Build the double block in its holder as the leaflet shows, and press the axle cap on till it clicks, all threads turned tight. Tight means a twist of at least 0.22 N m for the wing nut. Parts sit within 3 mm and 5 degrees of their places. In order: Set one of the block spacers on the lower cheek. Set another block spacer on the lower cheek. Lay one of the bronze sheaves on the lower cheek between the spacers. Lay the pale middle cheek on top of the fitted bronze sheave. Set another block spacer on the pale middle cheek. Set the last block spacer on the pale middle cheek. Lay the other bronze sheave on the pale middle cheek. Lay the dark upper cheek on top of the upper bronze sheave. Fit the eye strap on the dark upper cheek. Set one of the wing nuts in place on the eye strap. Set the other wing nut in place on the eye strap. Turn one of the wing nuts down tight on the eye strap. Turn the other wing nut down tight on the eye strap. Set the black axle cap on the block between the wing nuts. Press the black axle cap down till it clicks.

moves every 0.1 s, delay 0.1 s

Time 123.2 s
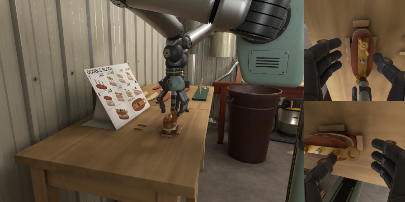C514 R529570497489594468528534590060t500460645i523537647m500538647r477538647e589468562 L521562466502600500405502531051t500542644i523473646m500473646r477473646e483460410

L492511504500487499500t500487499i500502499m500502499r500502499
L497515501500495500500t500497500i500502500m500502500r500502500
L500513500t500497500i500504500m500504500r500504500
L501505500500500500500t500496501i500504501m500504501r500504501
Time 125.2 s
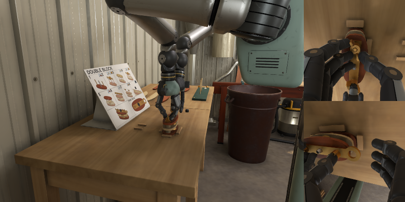C514 R529570496489594468528534590060t500461645i523537647m500538647r477538647e589467562 L519568467503600499412503547007t500516646i523485647m500491647r477493647e483463413

L505500496500543500500t500480489i500512495m500509495r500509495
L505499495500543500500t500485493i500508497m500507497r500504498
L504499494500540500500t500485492i500507497m500507497r500502499
L503499494500537500500t500482491i500508497m500507497r500502499
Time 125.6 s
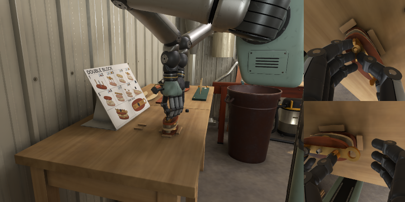C514 R529570497489594468528534590060t500460645i523537647m500538647r477538647e589467562 L521569466502600497450503587001t500513644i523490646m500494645r477501643e484460414

L503499495500534501500t500481490i500509496
Rt500511500 L502499495500531501500e504491503
L502499495500529500500
L501499495500528500500t500481490i500511496m500508497r500501500
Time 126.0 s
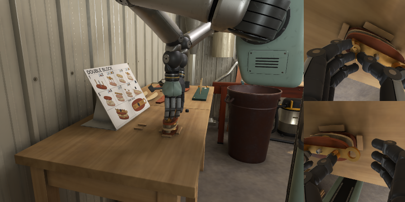C514 R529570497489594468528534590060t500460645i523537647m500538647r477538647e589467562 L521569464500600497499503600000t500512644i523489646m500494645r477503642e486457416

L500499495500527500500m500507498
L500499496500525500500
L500499496500519500500
L500499497500512500500
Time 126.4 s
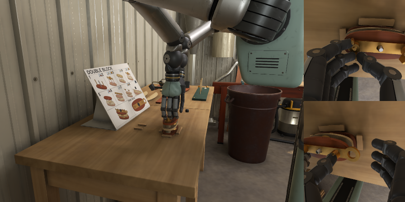C514 R529570497489594468528534590061t500460645i523537647m500538647r477538647e589467562 L521568463498600497541504591000t500512644i523488647m500495645r477503642e487454416

L500499497500509500500i500514494m500506498
L500499497500509500500
Rt500512499 L500499497500509500500
L500499497500509500500
